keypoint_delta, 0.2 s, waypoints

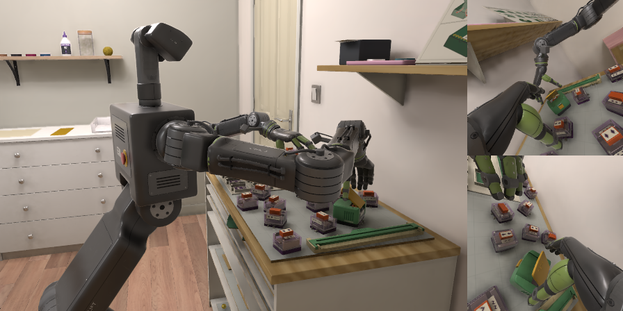R 346 375 1032, -1 100 -1, 53 1 85, 96, tips 15 -12 123, 21 106 124, 4 106 125, -13 107 122, -28 104 102. L 203 318 1156, 34 87 -37, -59 50 63, 96, tips 15 12 123, 21 -106 124, 4 -106 125, -13 -107 122, -28 -104 102. Base. Camera 1339, 0 24 97, 100 1 0

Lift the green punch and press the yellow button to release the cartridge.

R500500500t500500500r500500500 L500499500 B500500500
